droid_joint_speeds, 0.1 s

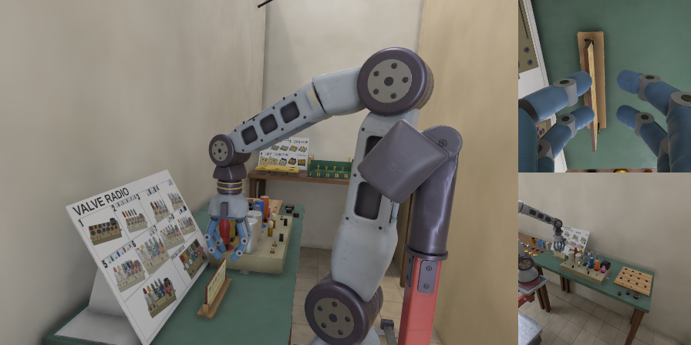R joints 24 -12 131 0 62 156, 591 -123 88, 0 0 -100, -100 1 0, 21, tips 18 -18 146, 18 18 146, -18 19 147, -18 -18 147. Torso joints 217. Base. Camera 406 629 426, 15 -97 -18, -99 -16 4

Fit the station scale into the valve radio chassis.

[-0.11, 0.16, 0.11, 0.00, -0.26, 0.11, 0.84, 0.000, 0.000, 0.000, 0.000, 0.000, 0.000, 0.000, 0.000, 0.000, 0.000, 0.000, 0.000, 0.000, 0.000, 0.000, 0.00]
